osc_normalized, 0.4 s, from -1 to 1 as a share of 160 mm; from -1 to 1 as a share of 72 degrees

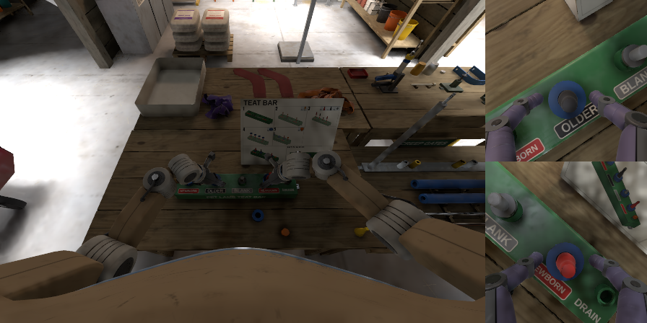R 424 -109 80, 31 21 -93, 64 -77 4, 60, tips 0 -39 146, 0 38 146. L 422 115 80, 33 -22 -92, -49 -87 3, 60, tips 0 38 146, 0 -38 146. Base. Head 0 57. Camera 84 0 737, 54 0 -84, 0 -100 0

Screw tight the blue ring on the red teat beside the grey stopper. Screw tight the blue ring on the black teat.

[0.010, 0.013, 0.001, -0.199, 0.149, 0.475, 0.05, 0.000, 0.000, 0.000, 0.000, 0.000, 0.000, 0.011, -0.007, 0.005, 0.100, 0.244, 0.280, 0.05, 0.000, 0.000, 0.000, 0.000, 0.000, 0.000, 0.000, 0.000, 0.000, 0.000, 0.000]
